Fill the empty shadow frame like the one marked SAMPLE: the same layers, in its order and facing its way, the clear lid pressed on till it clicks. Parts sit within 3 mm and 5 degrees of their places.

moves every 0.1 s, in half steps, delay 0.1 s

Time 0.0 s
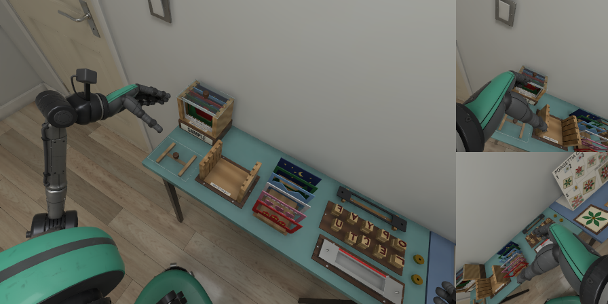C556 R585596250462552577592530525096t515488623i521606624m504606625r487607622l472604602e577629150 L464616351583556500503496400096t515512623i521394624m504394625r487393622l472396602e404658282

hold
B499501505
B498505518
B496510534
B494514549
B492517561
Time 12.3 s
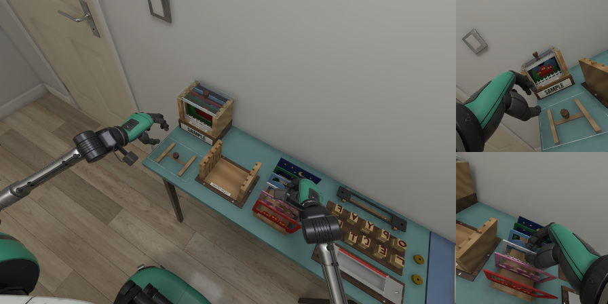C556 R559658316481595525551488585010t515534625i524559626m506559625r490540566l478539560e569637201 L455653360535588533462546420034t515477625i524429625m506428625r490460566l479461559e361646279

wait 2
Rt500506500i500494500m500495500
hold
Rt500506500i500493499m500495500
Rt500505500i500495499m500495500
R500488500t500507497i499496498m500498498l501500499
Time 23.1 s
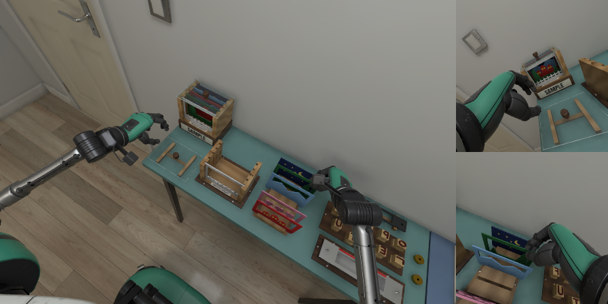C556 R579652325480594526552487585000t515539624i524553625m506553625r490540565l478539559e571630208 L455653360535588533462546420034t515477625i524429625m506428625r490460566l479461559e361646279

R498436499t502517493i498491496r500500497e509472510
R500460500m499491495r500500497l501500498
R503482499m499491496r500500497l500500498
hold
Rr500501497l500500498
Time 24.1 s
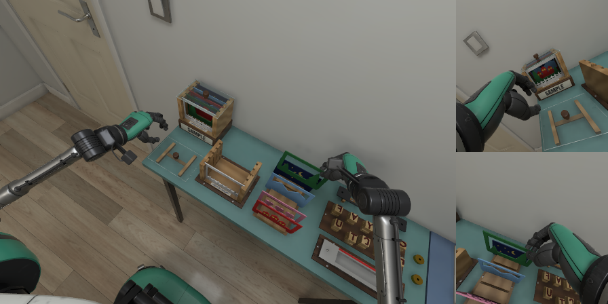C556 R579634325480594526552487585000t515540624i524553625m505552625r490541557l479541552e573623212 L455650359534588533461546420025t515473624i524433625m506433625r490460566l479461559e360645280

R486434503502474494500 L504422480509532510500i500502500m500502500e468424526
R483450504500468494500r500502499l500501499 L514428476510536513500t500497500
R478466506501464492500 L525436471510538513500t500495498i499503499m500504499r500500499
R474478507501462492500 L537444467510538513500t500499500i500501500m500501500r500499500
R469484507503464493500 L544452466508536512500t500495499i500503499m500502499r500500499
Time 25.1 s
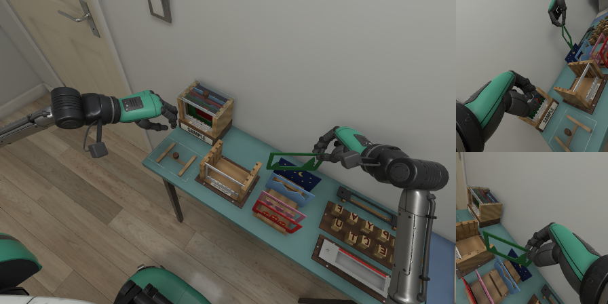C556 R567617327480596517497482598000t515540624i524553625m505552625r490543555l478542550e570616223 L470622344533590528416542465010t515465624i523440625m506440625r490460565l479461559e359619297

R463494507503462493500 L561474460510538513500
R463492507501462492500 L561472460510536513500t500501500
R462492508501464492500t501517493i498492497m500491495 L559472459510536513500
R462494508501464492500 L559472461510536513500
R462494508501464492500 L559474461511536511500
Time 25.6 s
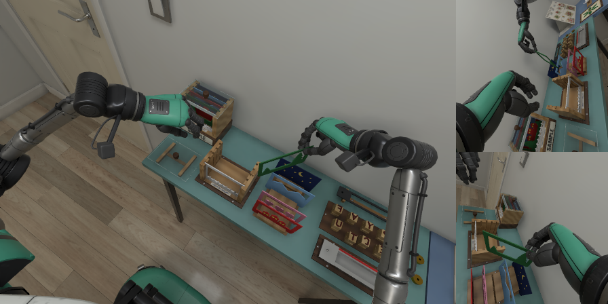C556 R557615329482598512463482591000t515540624i524553625m505552625r490543555l478542550e566613231 L486615334531591526405533500014t515468625i523439625m506439626r490460566l479461559e380625310

R462492508503462493500 L559474461511536511500
R462492508503462493500 L561476462510536513500
R462492508501464492500 L562478463510536513500
R462492508502464490500 L569484463508534512500
R460492508502464490500 L578490462507530509500
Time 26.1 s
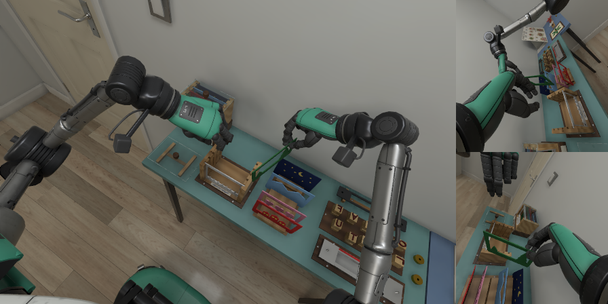C556 R547613331486599508433484573000t515540624i523553625m506552625r490543555l478542550e560609240 L502609324529593524408520534014t515468625i523439625m506439626r490460566l479461559e402620318

R463494507501466492500 L583496466508524507500
R467494506502470494500 L576504472
R473494504502476494500 L562510480
R480496503501486496500 L546510486
R488498502501494498500 L532508491
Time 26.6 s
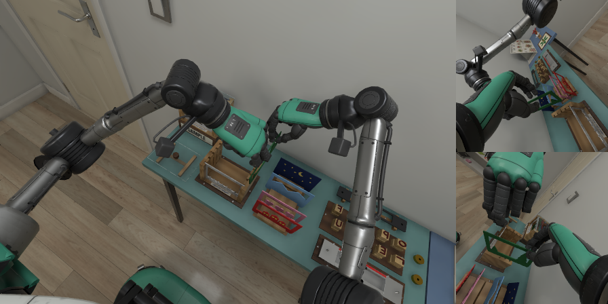C556 R539612333490599507414488550000t515540624i523553625m506552625r490543555l478542550e553603248 L522609316527593524414512550014t515468625i523439625m506439626r490460566l479461559e422616318

L519504495
L510502497
hold
hold
hold
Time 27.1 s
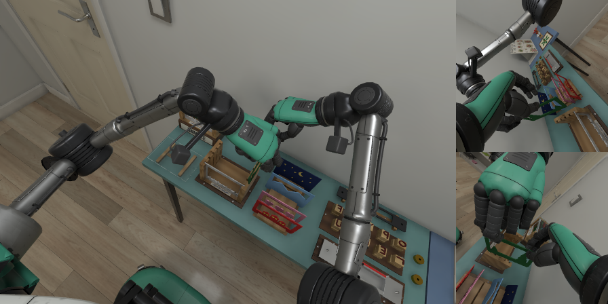C556 R537612334491599507413489548000t515540624i523553625m506552625r490543555l478542550e552602248 L526610314528593524414513550014t515468625i523439625m506439626r490460566l479461559e426616318

hold
L504514512500504500500
L506528524501506498500
L506534524
L505530515501502498500
R498498499500498500500 L503522508
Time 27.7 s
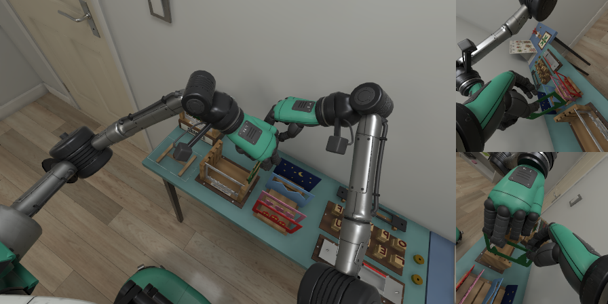C556 R537612334491599507413489548000t515540624i523553625m506552625r490543555l478542550e552602248 L527615318529593523416513552014t515468625i523439625m506439626r490460566l479461559e425618317

L503512503
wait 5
L498498499
hold
hold
hold
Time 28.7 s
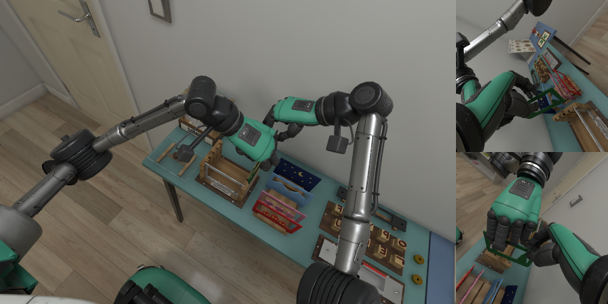C556 R537611334491599507412489547000t515540624i523553625m506552625r490543555l478542550e552602249 L528618319530593523416514552014t515468625i523439625m506439626r490460566l479461559e425620317

Lt500494500i500504500m500505500
hold
Li500504500m500506500
Lt500495500i500504500m500506500
Lt500495500i500504500m500506500
Lt500495500i500505500m500501499
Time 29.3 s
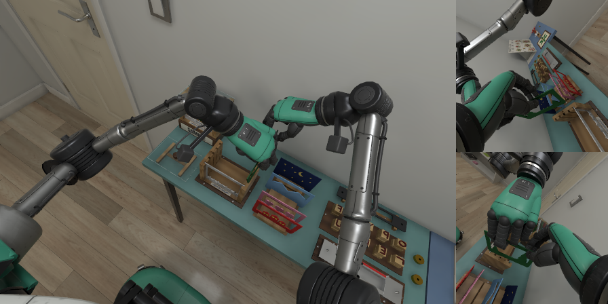C556 R537611334491599507412489547000t515540624i523553625m506552625r490543555l478542550e552602249 L528618319530593523416514552002t515461625i524444625m506446626r490460566l479461559e425620317

Lt500500499i500505500
Lt501491497i499502499m500506497r500500499
Lt501484494i498505497m500510496r500500497l500500498
Rt500516494m500492496 Lt502478491i498506496m499511495
Lt502480492i499507497r500500497l501500497
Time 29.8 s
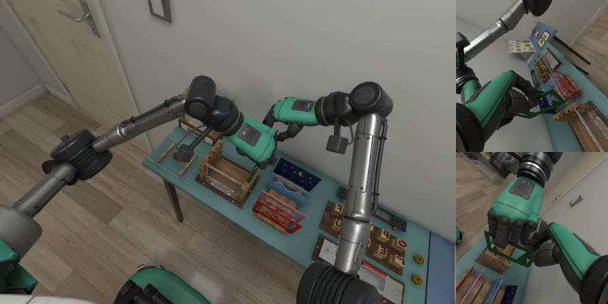C556 R537611334491599507412489547000t515540624i523553625m506552625r490543555l478542550e552602249 L528618319530593523416514552000t515460625i523447625m507446626r490460564l479460558e425620317

Lr500500497
Lm499511495r500500497l501499498
Li498508497r500500497l500500498
hold
Rt500509497i499496498m499496498 Lr500500497l500500498
Rt501500500i500499500m500499500
Rt500499500i500501500m500501500
Rt500498500i500502500m500502500 Lr499499499l500499498
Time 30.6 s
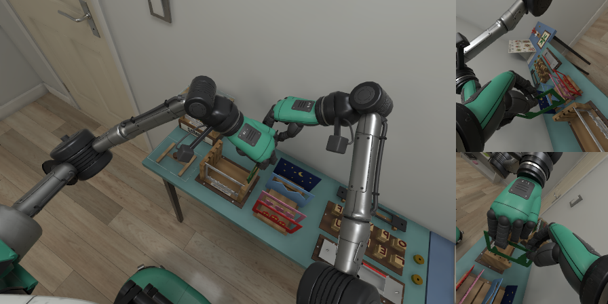C556 R537611334491599507412489547000t514540624i524554625m507553625r490543555l478542550e552602249 L528618319530593523416514552000t515459624i524447625m505446626r491460558l479460553e425620317

Rt500498500i500502500m500502500
Rt500498500i500503500m500503500
Rt500498500i500503500m500503500 Lr500499499l500499499
hold
hold
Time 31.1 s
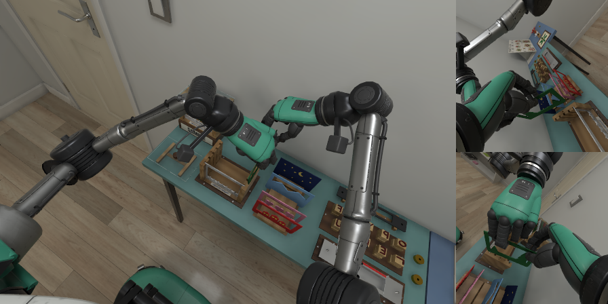C556 R537611334491599507412489547006t514536624i524557626m507557626r490543555l478542550e552602249 L528618319530593523416514552000t515459624i524447625m505447626r490459557l478459551e425620317

Lr500498499
R500486500
R501464498
R514458491499506502500
R542470476499516504500m500502500r500499502l500499501
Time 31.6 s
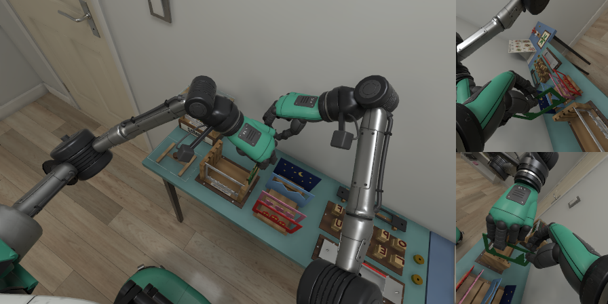C556 R537607333491599507413489547008t514536624i524559626m507558626r490543555l478542550e551600249 L528618319529593523416514552000t515459624i524447625m505447626r490457556l478458551e425620317

R558488467499526504500t500499500r500498504l500499503e548514457 L498500499498492499500
R557502467498534506500i500501500r500496505l501498506 L496502505494478500500
R544510470499538508500r500498506l501499504 L492502510492466499500
R537514472499538508500 L488500513492462499500
R533518472499538508500l500500502 L489500511491462496500
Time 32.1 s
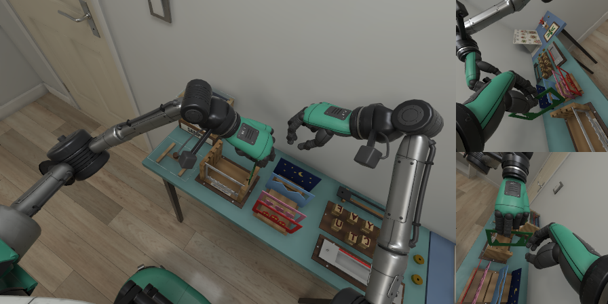C556 R550606326488599508429485569010t514535624i524559626m507560626r490540562l478540556e561604239 L527618321526594524408516536000t515459624i524447625m505447626r490457556l478458551e423621317

R532520470499538508500r500500502 L490500509491460496500
R528526468498538510500t501499500r500500502 L490500509490460498500e486496503
R523528468497538507500r500500502l500500502 L490500509492462499500
R519532469497538507500r500500502 L491500511493462497500
R515534469499538508500 L491502511493462497500
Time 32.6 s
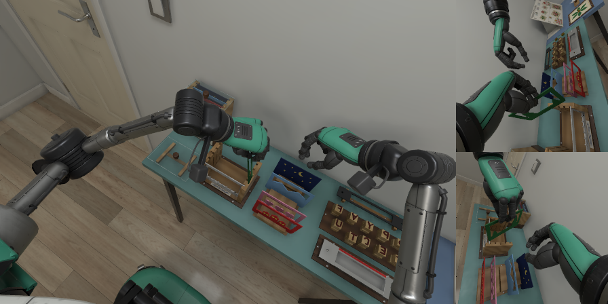C556 R557613318484598512459483590011t515534624i524559626m507560626r490540565l478540558e570614224 L524619323519595524402520500000t515459624i524447625m505447626r490457556l478458551e419621318

R512538470499538508500l501499501 L489500511490462498500
R509538471499538508500 L490500509490462498500
R507538471497538507500 L492500510492460499500
R507538471496538509500e511508440 L492502510492460499500
R507538473498538510500 L491502511492462499500
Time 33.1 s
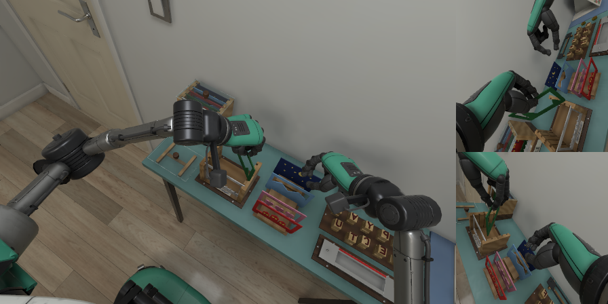C556 R560623310482597516494482598011t515534624i524559626m507560626r490540566l479539559e574621207 L521619326513597522409520464000t515459624i524447625m505447626r490457556l478458551e420621318

R507538473499538508500 L489502511490462498500
R507538473497536507500 L492504510491462496500
R507538471497538507500 L492506510493462497500i498509496
R506540470499538508500 L492508510492462499500
R506540470499538508500 L493506508492462499500
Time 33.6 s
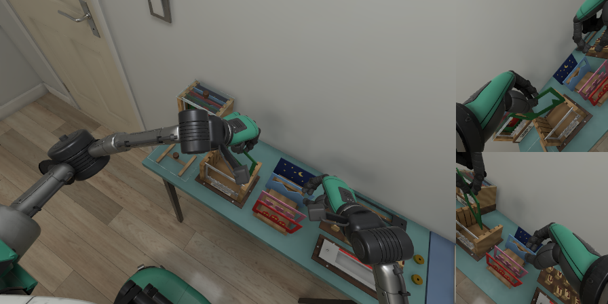C556 R562633303482596521530485594011t515534624i524559626m507560626r490540566l479539559e576623193 L519621329509598517428518433000t515459624i524447625m505447626r490457556l478458551e423621317

R506542468497532507500 L493510508492460499500
R510548465498524506500 L493512508490460498500
R508546469499516502500 L493518508492468499500
R506536474 L496524505496482500500e501504498
R503522482 L496524505
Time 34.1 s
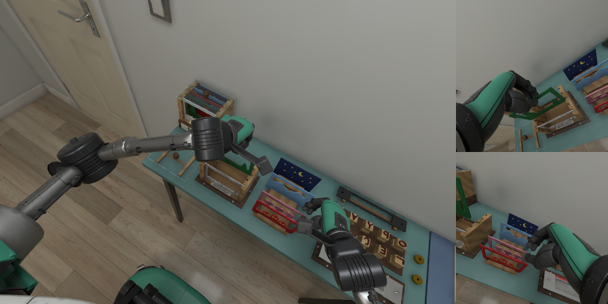C556 R564645295482595525551487585011t515534624i524559626m507560626r490540566l479539559e575622181 L517624331506599512453513413000t515459624i524447625m505447626r490457556l478458551e428621316

R502512490 L497516503
R500506496 L498508499
L500502500
L500500500
hold
R500500500
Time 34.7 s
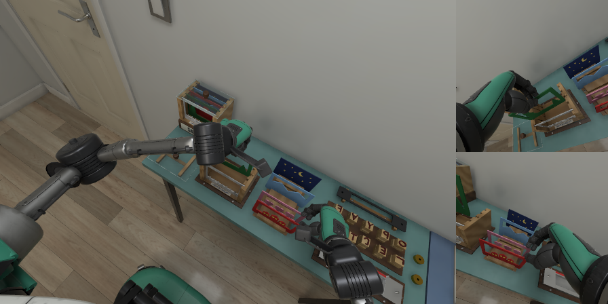C556 R564647293483595525551487585011t515534624i524559626m507560626r490540566l479539559e575620177 L516628331505599511454513412000t515459624i524447625m505447626r490457556l478458551e427622316

L501500498500502500500
L505504498501508503500
L505508498502510505500
L503510499
L501510498t501482493
L500510500
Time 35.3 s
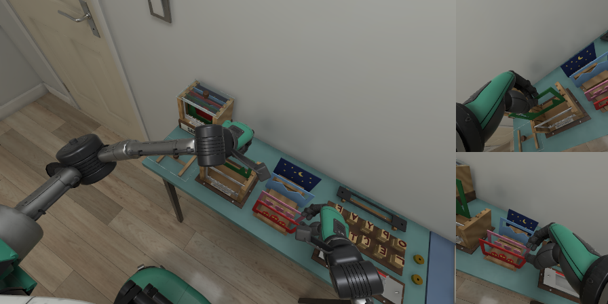C556 R564647293483595525551487585011t515534624i524559626m507560626r490540566l479539559e575620177 L517629331503599512449512415000t515459624i524447625m505447626r490457556l478458551e427622316

L500510500
L500512500
L500512500
hold
hold
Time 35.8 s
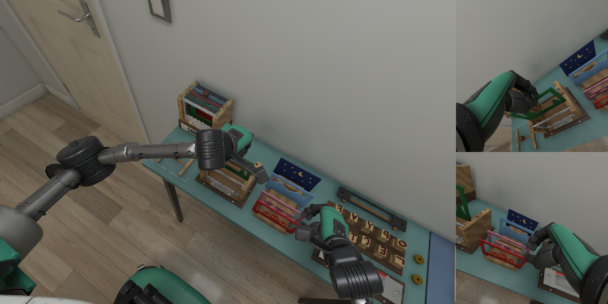C556 R564647293483595525551487585011t515534624i524559626m507560626r490540566l479539559e575620177 L517632331503599512449512415000t515459624i524447625m505447626r490457556l478458551e426624315

hold
L499520497
L499542497
L500566500
L500576500
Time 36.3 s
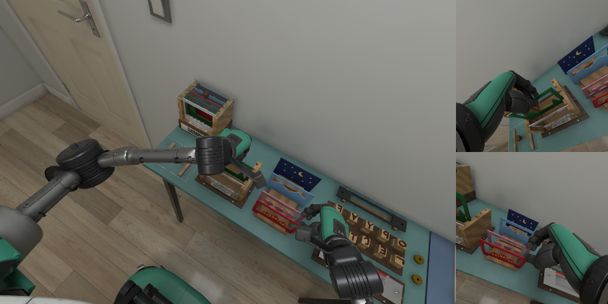C556 R564647293483595525551487585011t515534624i524559626m507560626r490540566l479539559e575620177 L517638331503599512450512415000t515459624i524447625m505447626r490457556l478458551e425626315

L500574500499500502500
L500560500e485520494
L500546500e488512497
L500532500
L500518500
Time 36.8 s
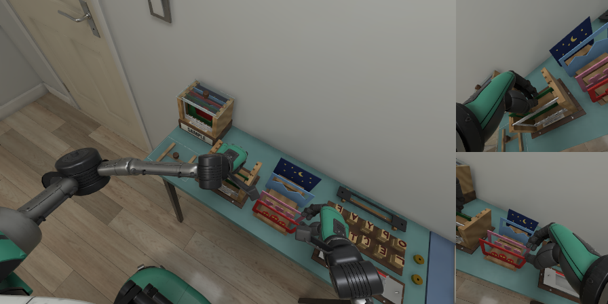C556 R564648293483595525551487585011t515534624i524559626m507560626r490540566l479539559e575620177 L517655331503599512449511415000t515459624i524447625m505447626r490457556l478458551e421633313

L500510500
hold
hold
hold
L501500503t501490497i499504498m500505498
Lt500501500i500501500m500501500
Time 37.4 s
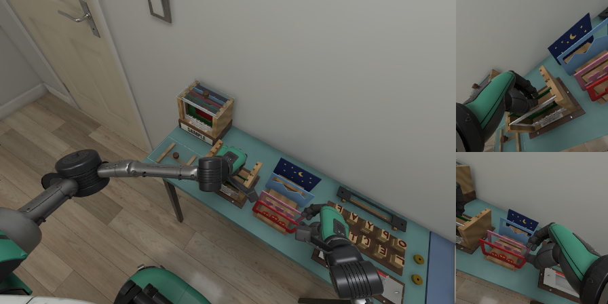C556 R564647293483595525551487585011t515534624i524559626m507560626r490540566l479539559e575620177 L517657331503599512449512415000t515460625i524447625m505447626r490457556l478458551e421634312

L502498505i500499500m500499500
L502496505t500501500i500498500m500498500
L500478504t500500499i500497500m500497500
L494456504t500501499i500496500m500496500
L469444513501500496500t500503499i500496501m500495500r500501504l500501503
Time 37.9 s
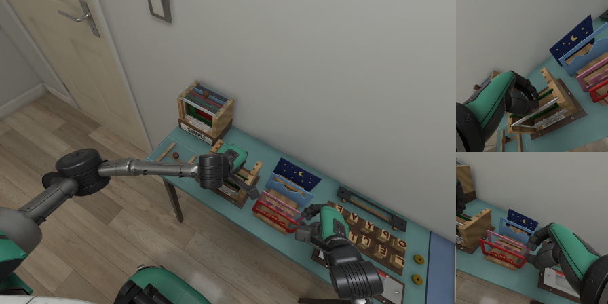C556 R564648293483595525551487585011t515534624i524559626m507560626r490540566l479539559e575621177 L517654332503599512449511415004t515464625i524445625m505445626r490457556l478458551e421634313

L438450527506500491500
L412476538510498487500t500502500r500502507l501502506
L399502541511498483500i500499500m501499499l500501503e371504493
L395516542512498481500r500499503l500500503
L394518544512498481500t500499500r500500502l500500502
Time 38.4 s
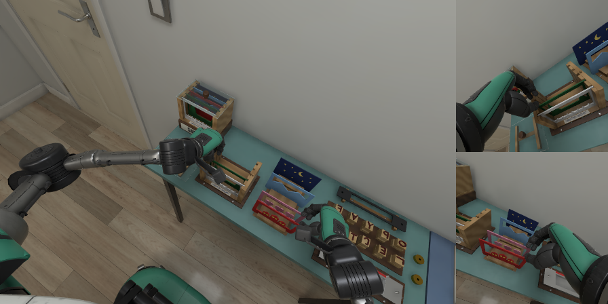C556 R564647293483595525551487585011t515534624i524559626m507560626r490540566l479539559e575620177 L498647341513597519452523415011t515466624i524441625m506441625r490459563l478460556e402632314

L397518543512498481500r500500502
L397516543511498483500
L399516543511498483500l501500501
L403516543509498482500r500501501
L417514536508500486500
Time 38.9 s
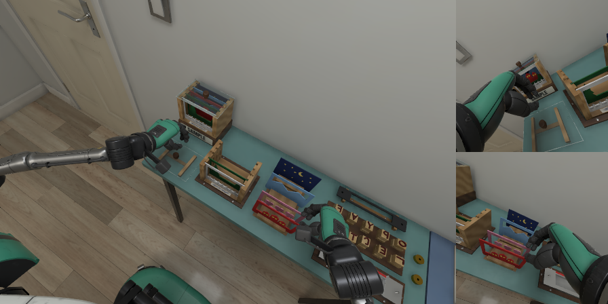C556 R564647293483595525551487585011t515534624i524559626m507560626r490540566l479539559e575620177 L472651352529591530459540418010t515466624i524441625m506441625r490459565l479460559e366625302

L434510530506500490500l500501501
L454508524
L467506519
L478502513
L489500506
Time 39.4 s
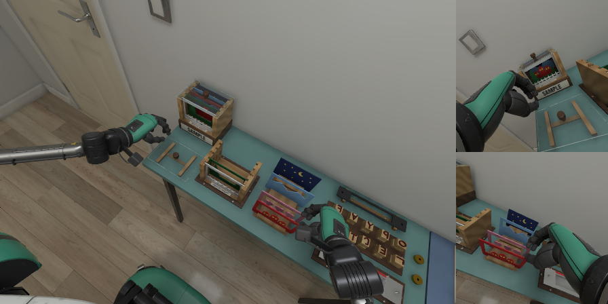C556 R564647293483595525551487585011t515534624i524559626m507560626r490540566l479539559e575621177 L458653359534588533462545419010t515466624i524441625m506441625r490460566l479461560e353610293

L495500502
hold
hold
hold
R481504510
R462508519499500502500
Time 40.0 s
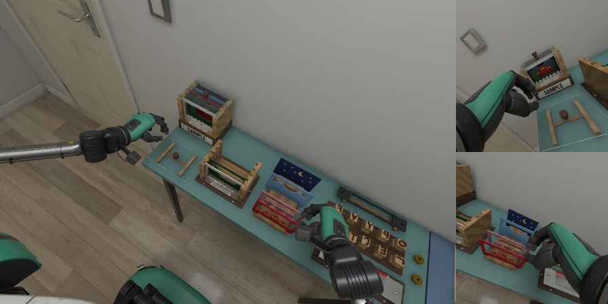C556 R564647293483595525551487585011t515534624i524559626m507560626r490540566l479539559e575621177 L457654360534588533462545419010t515466624i524441625m506441625r490460566l479461560e352609292

R448512527
R445516530500502500500
R453526526500502500500
R467534519
R482534508
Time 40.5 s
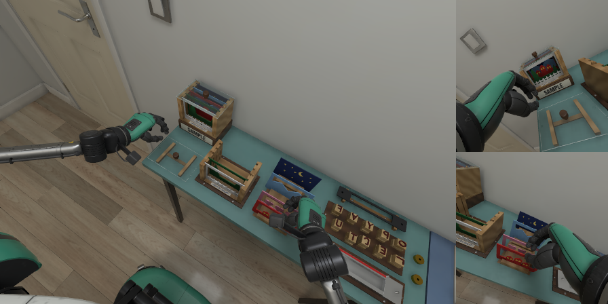C556 R552651300482595525552488585011t515534624i524559626m507560626r490540566l479539559e573629187 L457654360534588533462545419010t515466624i524441625m506441625r490460566l479461560e352609293

R493528501
R500520500
R500510500
R500504500 L500500500
hold
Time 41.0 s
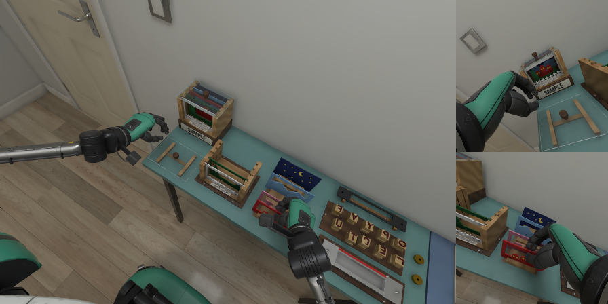C556 R550658301482595525552488585011t515534624i524559626m507560626r490540566l479539559e572632188 L457653360534588533462545419010t515466624i524441625m506441625r490460566l479461560e352609293

hold
hold
Rt500504500i500495500m500494500
hold
Rt500504500i500494499m499494499
Rt500504500i500494499m499495499
